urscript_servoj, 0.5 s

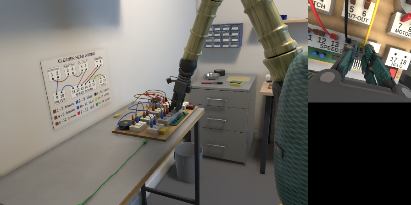R joints 160 10 -40 131 46 -15 -60, 500 -559 65, 28 -12 -95, -39 -92 0, 21. Torso joints 475. Camera 500 701 499, 9 -95 -31, -100 -7 -6
servoj([2.7915, 0.1688, -0.7057, 2.2830, 0.8018, -0.2684, -1.0503])
rq_move(207)
set_torso([0.475])

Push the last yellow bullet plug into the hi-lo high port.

servoj([2.8108, 0.0468, -0.7673, 2.2870, 0.7826, -0.4005, -1.0076])
rq_move(187)
set_torso([0.476])
